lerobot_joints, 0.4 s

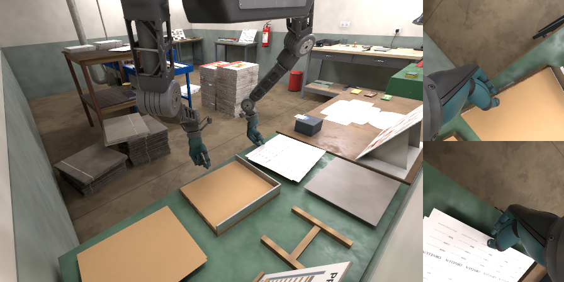R joints 11 42 -72 70 49 -56 36, 157 -322 855, -82 -5 -56, 57 -7 -82, 5, tips 15 32 124, 15 62 126, 7 44 74, -10 40 66. L joints 5 3 -52 60 18 -77 43, 181 24 879, -82 6 -56, -57 -4 82, 4, tips 15 -33 124, 16 -60 125, 6 -44 74, -10 -40 66. Torso joints 723. Base. Camera -438 484 1465, 67 -53 -51, -64 -77 -4
{"right_j1.pos": 11.1, "right_j2.pos": 41.9, "right_j3.pos": -71.7, "right_j4.pos": 69.7, "right_j5.pos": 49.5, "right_j6.pos": -56.1, "right_j7.pos": 36.4, "right_grip.pos": 6, "right_thumb_x.pos": 14.7, "right_thumb_y.pos": 32.3, "right_thumb_z.pos": 124.4, "right_index_x.pos": 15.2, "right_index_y.pos": 61.9, "right_index_z.pos": 125.9, "right_middle_x.pos": 6.6, "right_middle_y.pos": 43.8, "right_middle_z.pos": 74.1, "right_ring_x.pos": -9.7, "right_ring_y.pos": 39.9, "right_ring_z.pos": 66.1, "left_j1.pos": 4.9, "left_j2.pos": 2.8, "left_j3.pos": -51.8, "left_j4.pos": 59.8, "left_j5.pos": 17.7, "left_j6.pos": -76.8, "left_j7.pos": 43.1, "left_grip.pos": 4, "left_thumb_x.pos": 14.7, "left_thumb_y.pos": -32.9, "left_thumb_z.pos": 124.0, "left_index_x.pos": 15.9, "left_index_y.pos": -60.0, "left_index_z.pos": 125.0, "left_middle_x.pos": 5.8, "left_middle_y.pos": -43.8, "left_middle_z.pos": 74.5, "left_ring_x.pos": -9.6, "left_ring_y.pos": -39.9, "left_ring_z.pos": 65.6, "t1.pos": 722.5, "forward.pos": 0.0, "left.pos": 0.0, "turn_left.pos": 0.0}

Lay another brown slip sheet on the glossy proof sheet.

{"right_j1.pos": 10.6, "right_j2.pos": 42.9, "right_j3.pos": -71.2, "right_j4.pos": 69.5, "right_j5.pos": 50.3, "right_j6.pos": -55.3, "right_j7.pos": 35.6, "right_grip.pos": 6, "right_thumb_x.pos": 14.6, "right_thumb_y.pos": 32.1, "right_thumb_z.pos": 124.4, "right_index_x.pos": 15.4, "right_index_y.pos": 62.2, "right_index_z.pos": 125.4, "right_middle_x.pos": 6.5, "right_middle_y.pos": 43.9, "right_middle_z.pos": 73.7, "right_ring_x.pos": -9.8, "right_ring_y.pos": 40.6, "right_ring_z.pos": 65.3, "left_j1.pos": 6.5, "left_j2.pos": 1.8, "left_j3.pos": -51.4, "left_j4.pos": 57.6, "left_j5.pos": 18.1, "left_j6.pos": -76.6, "left_j7.pos": 42.3, "left_grip.pos": 5, "left_thumb_x.pos": 14.5, "left_thumb_y.pos": -32.5, "left_thumb_z.pos": 123.6, "left_index_x.pos": 15.2, "left_index_y.pos": -60.5, "left_index_z.pos": 125.1, "left_middle_x.pos": 5.7, "left_middle_y.pos": -43.6, "left_middle_z.pos": 74.4, "left_ring_x.pos": -9.6, "left_ring_y.pos": -40.3, "left_ring_z.pos": 65.2, "t1.pos": 722.6, "forward.pos": 0.0, "left.pos": 0.0, "turn_left.pos": 0.0}
